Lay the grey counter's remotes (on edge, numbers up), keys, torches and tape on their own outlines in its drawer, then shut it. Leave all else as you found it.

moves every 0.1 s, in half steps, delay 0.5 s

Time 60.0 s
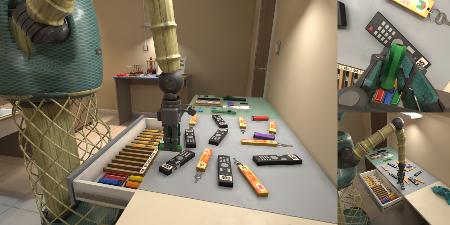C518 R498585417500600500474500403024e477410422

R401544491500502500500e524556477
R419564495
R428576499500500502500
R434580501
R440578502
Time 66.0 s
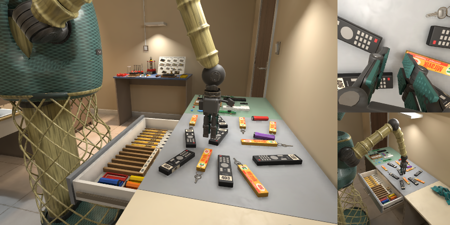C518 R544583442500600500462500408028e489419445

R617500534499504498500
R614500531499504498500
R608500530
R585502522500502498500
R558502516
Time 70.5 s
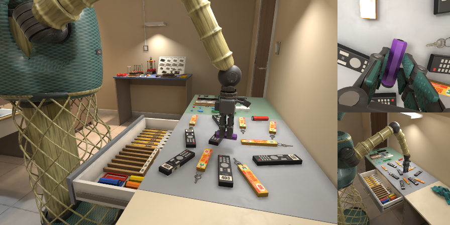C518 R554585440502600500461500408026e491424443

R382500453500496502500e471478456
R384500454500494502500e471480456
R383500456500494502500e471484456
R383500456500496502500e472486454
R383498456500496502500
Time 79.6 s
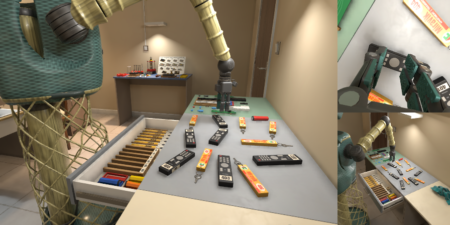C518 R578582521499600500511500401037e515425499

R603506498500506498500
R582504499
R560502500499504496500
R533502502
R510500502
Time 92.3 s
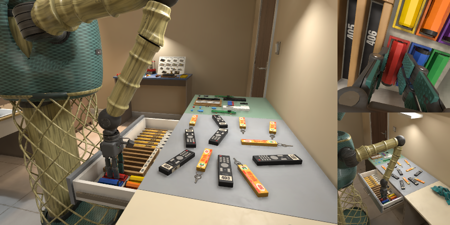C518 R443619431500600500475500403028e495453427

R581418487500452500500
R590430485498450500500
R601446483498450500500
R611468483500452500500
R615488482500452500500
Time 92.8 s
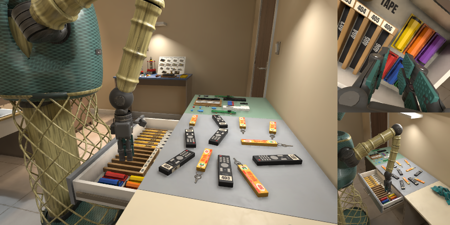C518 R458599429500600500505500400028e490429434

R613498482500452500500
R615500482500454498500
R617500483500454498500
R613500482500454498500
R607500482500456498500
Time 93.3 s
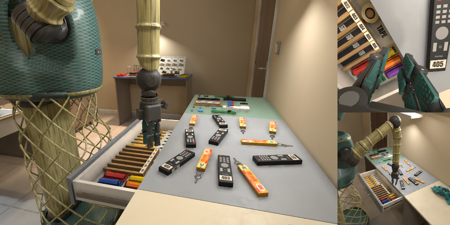C518 R487584424499600500554500416028e476407426

R596500486500462498500
R574500491500470498500
R548498495500480498500
R523498497500490498500
R506500499
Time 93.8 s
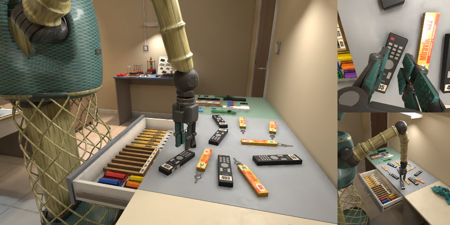C518 R516584419499600500582500443028e472414408

hold
hold
hold
hold
R500500502
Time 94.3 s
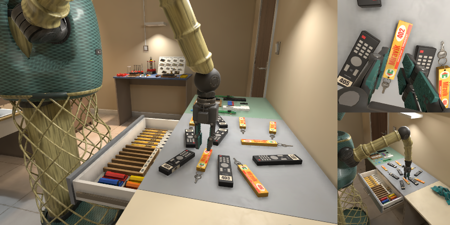C518 R530584417500600500592500461028e471424397

R499500504
hold
hold
R500500500500500500515
hold
hold
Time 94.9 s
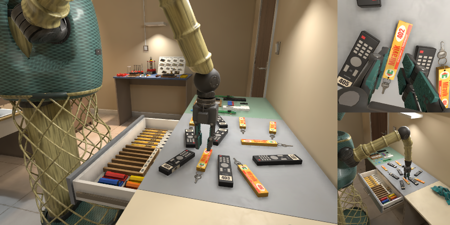C518 R530584417500600500592500461028e471424398

hold
hold
R500508502
R501526502498498500500
R504540501
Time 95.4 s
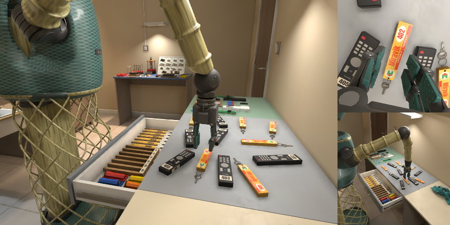C518 R530585417500600501592500461043e472424398

R506544501500498500500
R503540503e515536497
R502532500
R500522502
hold
hold
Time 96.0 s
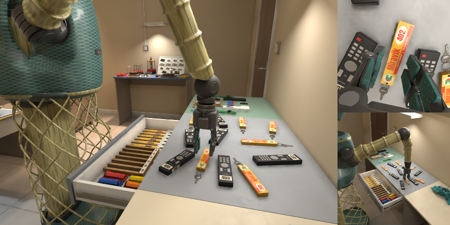C518 R531592418500600500593500462043e476429400

R500498500
R500500500500498500500
R500500500
R500500500500500500479
hold
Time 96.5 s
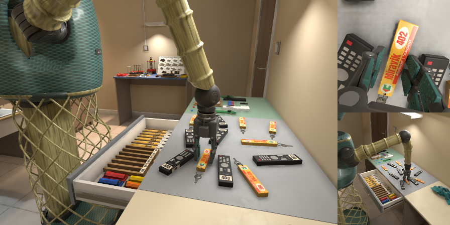C518 R531597418500600500593500462043e477433400

R500498502
hold
R500492500
R500472500
R500446502
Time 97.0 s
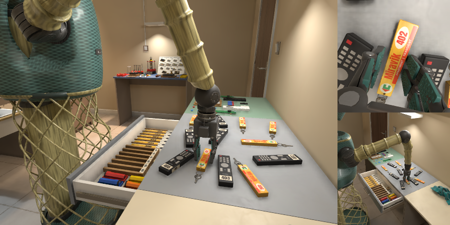C518 R531597418500600500593500463030e477434399

R499424506
R496416518500498500500
R490424551500488500500
R483440587500476502500e493448537
R479466612500464502500e512466552
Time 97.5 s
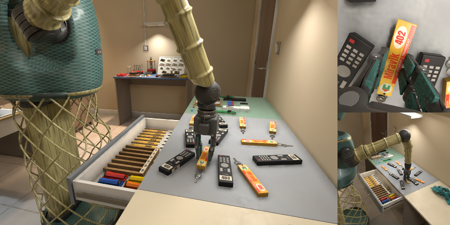C518 R531593418500600500593500463030e476432399

R478488624500454502500e525484559
R477500628500448500500e530492565
R476502626500448500500e529496567
R475500623500450500500
R476500628502448500500
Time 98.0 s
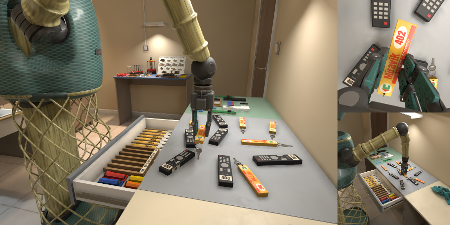C518 R528574434500600500598500479030e472414406

R477500628502448500500
R476500626502450500500
R476498626500450500500e523508567
R476498626500448500500
R476500626502448500500
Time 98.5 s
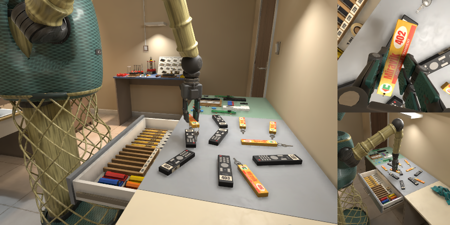C518 R522574465500600499597500523030e478412422

R476500626502450500500
R475500623500450500500
R467502620500450500500e517520568
R446508604502456500500e513518567
R430514586502464500500e505508573
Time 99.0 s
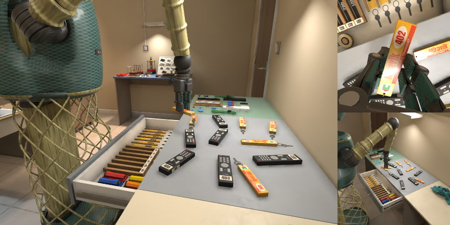C518 R516574499500600499575501566030e485414442

R421528565502472500500e501506581
R427544548502478500500e503516581
R450570527500488500500e511536575
R479588511500496500500e526572537
R493598502e537596501
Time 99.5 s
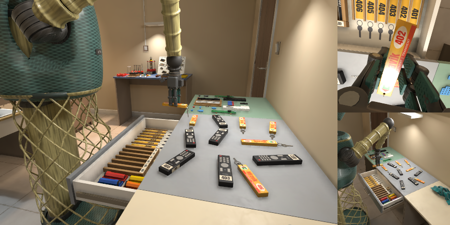C518 R505576530500600499539501592030e489419462

R492596498e540610481
R479580503e528590496
R460564511e518574500
R449542517e513562497
R445530516e509544506
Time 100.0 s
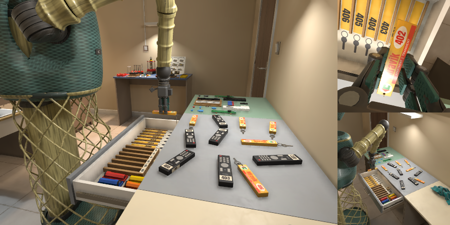C518 R492593540499600499526501596030e492428481

R452530513e507546504
R456542510e513572480
R470544507e511570478
R481536504e505548497
R487520503
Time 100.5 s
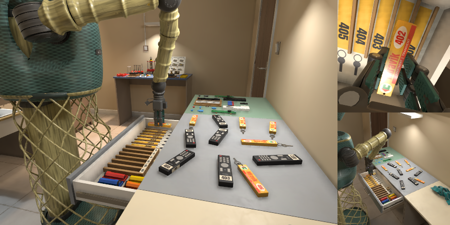C518 R482612542501600500527500596030e500453480

hold
R500498500
hold
hold
hold
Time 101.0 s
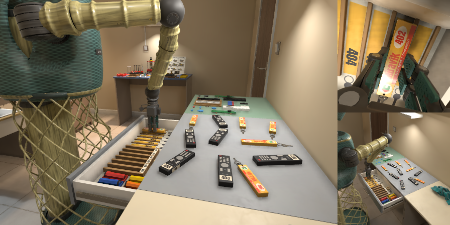C518 R474621544500600500526500596030e502466478

hold
hold
R500500498
R499504498
R496508499
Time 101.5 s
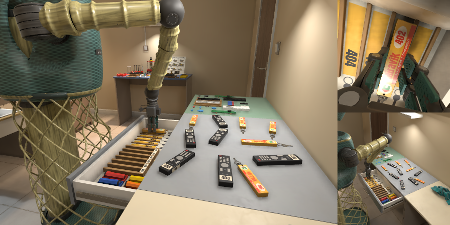C518 R474621544500600500526500596030e502467478

R494508499
R497508497500498502500
R497510497
R498510500
R498510500
R500508500
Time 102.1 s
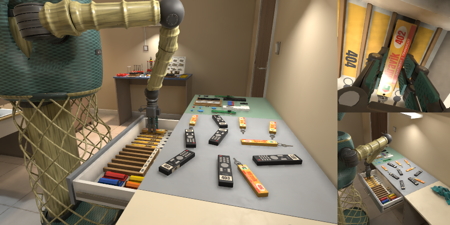C518 R474622544500600500526500596030e502468478

hold
R500500500
hold
hold
hold
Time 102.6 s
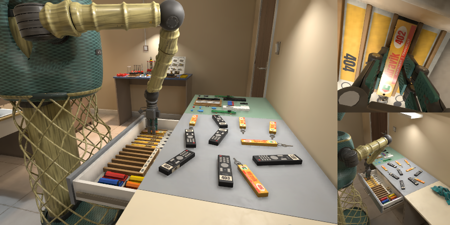C518 R473625543499600500526501597030e502470479

hold
hold
R500500500500500500510
R500500500500500500507
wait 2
R500490500
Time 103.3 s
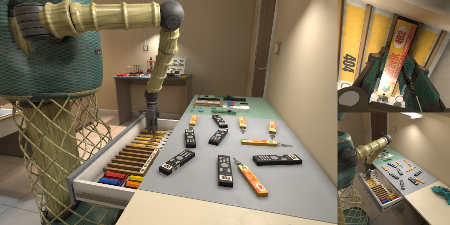C518 R473625543499600500526501597030e502470479

R500468500
R507446489500510500500
R518434467500532500500e499444442
R532430444500552500500e498448405
R540430429500564502500e494450389
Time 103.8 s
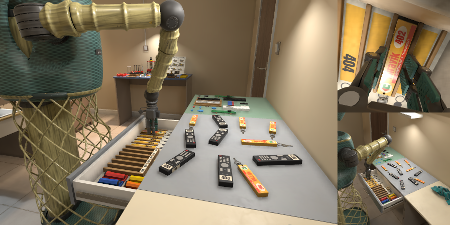C518 R473625543499600500526501597037e502469479

R541432423500570502500e488448388
R545432424500572500500e481446391
R542434426500572500500e476450395
R543434424500572502500e469450396
R545440422500572502500e466454401
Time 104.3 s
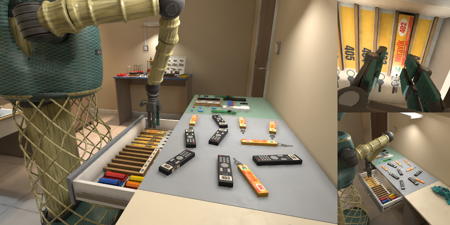C518 R477611537500600500546500589037e501458468

R546452419500572500500e463464405
R549464415498572500500e463474413
R552482412498570501500e465486415
R553494408500570502500e466496420
R556498404500572500500e465500424
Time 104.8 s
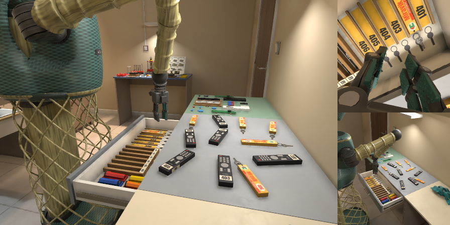C518 R488592517499600501591500541037e496444438

R556500404498572500500e465500430
R553500406498570500500e466502436
R553500406500570500500e466502443
R555500406500572500500e467502447
R556500404498572500500e469508449
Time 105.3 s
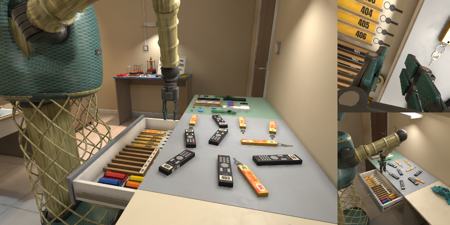C518 R502584493499600501597501474037e486438413

R556500404498570500500
R553500406500570500500
R553498406500572500500e475506465
R555498406498572500500e478508470
R554500404498572500500e483510475
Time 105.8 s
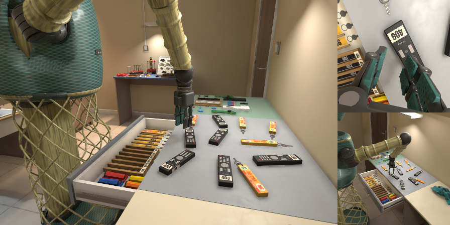C518 R517584467500600501559501419037e476439395

R553500406500570500500e485510478
R553500406500570500500e490512483
R555500406498572500500e495514488
R555498406498572500500e496516489
R553500406498570500500e500520492
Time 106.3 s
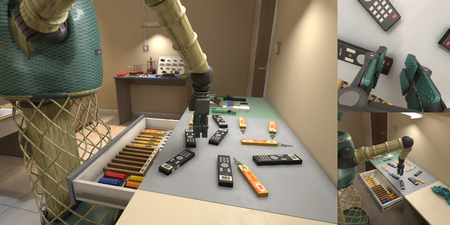C518 R532584441500600501495501400037e469441384

R553500406500570500500
R553500408500570500500
R550498411498566500500
R545498424498558500500e509522504
R534498444499544498500e510522502
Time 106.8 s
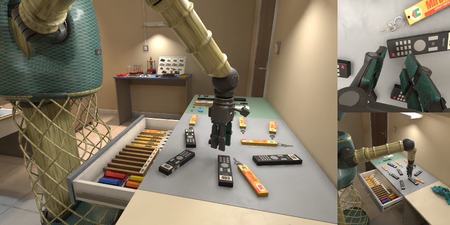C518 R547584415500600501433500426037e466445379

R521500464499528498500e506514501
R510498484498512500500
hold
R499500504500500500500
hold
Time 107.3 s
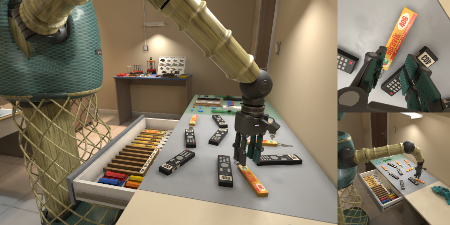C518 R561584391499600501402499480037e468451379

hold
R498516501498498500506
R497534503
R497544505500498500500
R497544503
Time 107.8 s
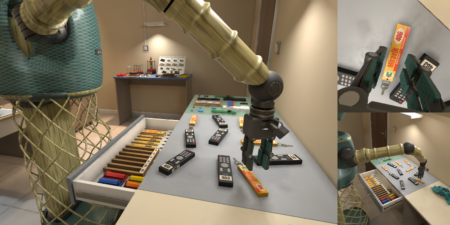C518 R564584386500600500400500493037e469453380

R498538501
R500528502
R500514502
hold
hold
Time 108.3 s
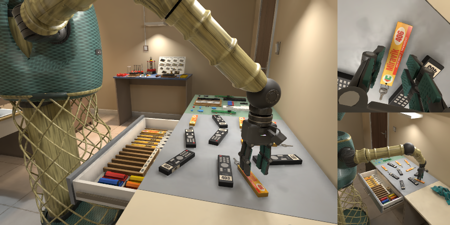C518 R564592387500600500400500492043e471458381

R500498502500498500500
hold
R500500500500500500479
hold
hold
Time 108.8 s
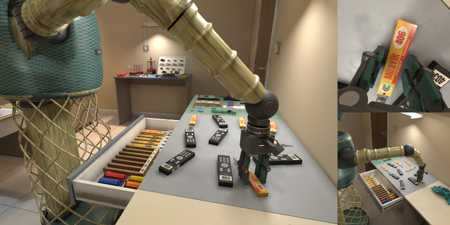C518 R563597387500600500400500492043e472461382

R500498502
hold
hold
R500484502500500500491e495494495
R500460502e488476491
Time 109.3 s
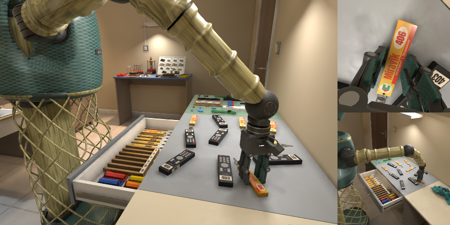C518 R563597386500600500400500491031e472461382

R499434504e482456490
R494418507e476444488
R487416521500490500500e474438490
R473426545500474500500e473436492
R463450559500456500500e474450490
R460478562500438502500e482476490
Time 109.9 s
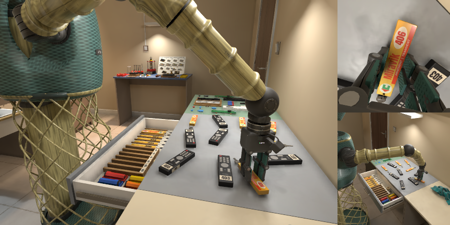C518 R563594387500600500400500491030e471459381

R462496563500428502500e488490491
R465500561500426502500e490494491
R463500561500428500500e490496491
R461500561500428500500e490498491
R463498561500426500500e493498494
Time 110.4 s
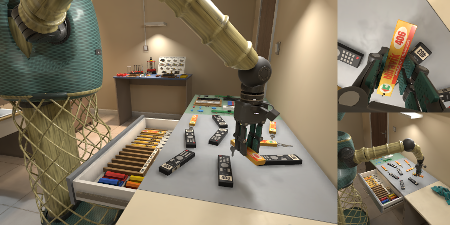C518 R558574395501600500404501473030e464443378

R463498561500426502500e497496497
R463500561500428502500e497498497
R463500561500428500500e498498500
R463498559500428500500
R463498559500428500500e503502503
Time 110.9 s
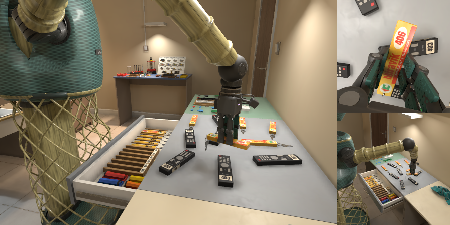C518 R548574411501600500443500418030e461441376

R463498561500428502500e502502500
R463500561500426502500e507502506
R463498559500426500500e508500508
R463500561500428500500e510500511
R462498563502428500500e511500513
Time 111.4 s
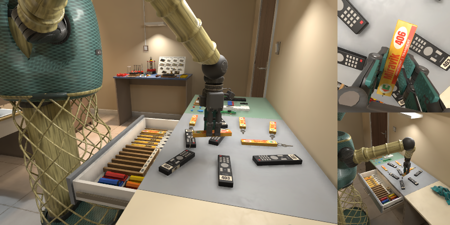C518 R538574427501600499509499400030e461439376

R463500561500426502500e513500513
R463500559500426500500e515500516
R463500559500428500500e516498518
R463498561500428500500e519498523
R463498561500428502500e521496526
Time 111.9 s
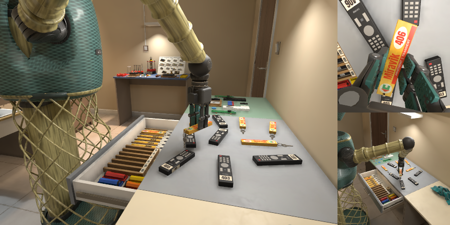C518 R527574443501600499570499429030e463439378

R461500561500426502500e521502524
R461500561500426500500
R463500559500428500500
R463498561500428500500e525496535
R463498561500428500500e523500532
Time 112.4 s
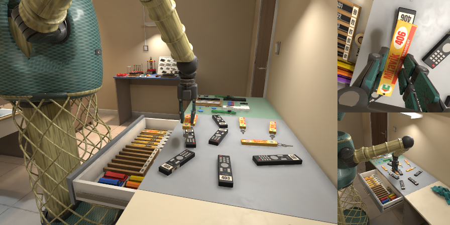C518 R517574459501600500600499491030e467439383

R461500559500428500500e524500537
R450504562502430500500e526498539
R431508564500438500500e530500548
R417518562500452500500e533508551
R413532553500466500500e535522550
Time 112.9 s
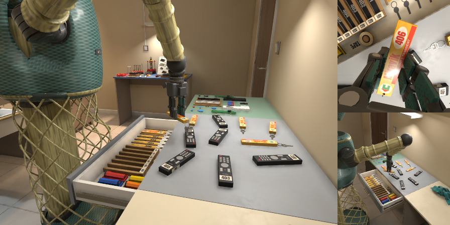C518 R507574476500600499582500557030e474438392

R430554537500478502500e537542544
R458578519501490502500e534564531
R484594508502496500500e530580522
R493598502e526582519
R487590503e521582515
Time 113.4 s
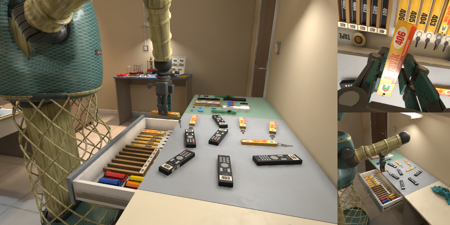C518 R491576492501600500536500593030e481438404

R473576508e516576510
R458558511e512566511
R447538514e509552513
R445530516e508546510
R452534513e507552512
